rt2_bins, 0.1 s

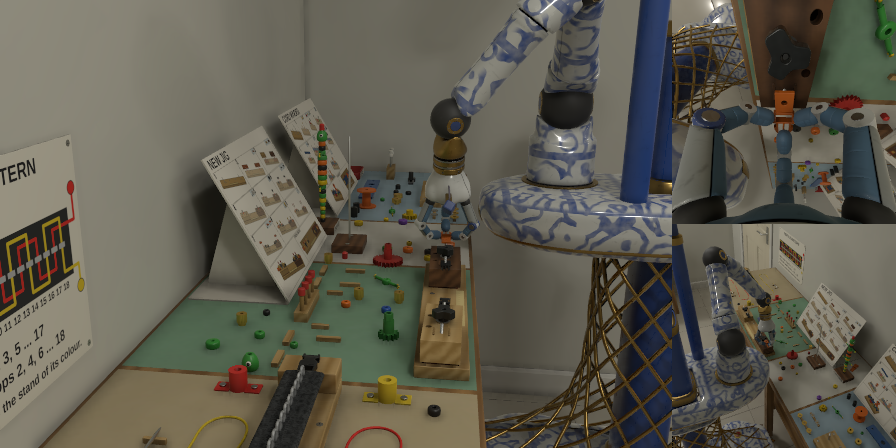R 299 189 81, 0 -26 -97, 88 -45 12, 21, tips 0 -21 133, 17 11 133, -13 8 130. Base. Camera 300 1599 503, 15 -95 -27, -99 -15 -1

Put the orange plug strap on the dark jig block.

0 128 128 126 128 128 128 244 128 128 128 128 128 128 128 128 128 128 128 128
